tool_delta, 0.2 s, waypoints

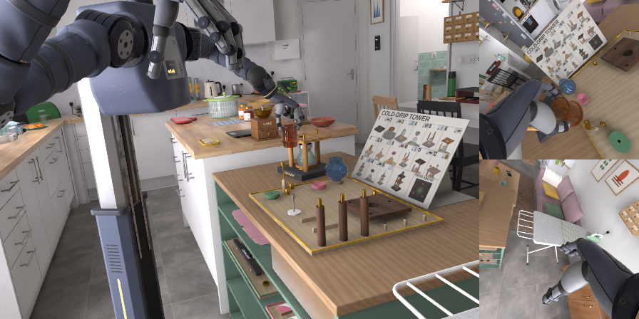R -60 -3 524, 0 100 0, 97 0 -25, 96, tips 15 -12 123, 21 106 124, 4 106 125, -13 107 122, -28 104 102. L 162 243 1405, 0 100 0, -99 0 -15, 45, tips 15 -15 124, 24 -75 125, 6 -75 125, -10 -41 56, -22 -41 51. Base. Camera 496, -2 24 97, 100 9 0

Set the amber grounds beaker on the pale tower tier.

R500500500 L415452470500500472486t501483497i499510499m500509498r500498499l500500500 B500500500
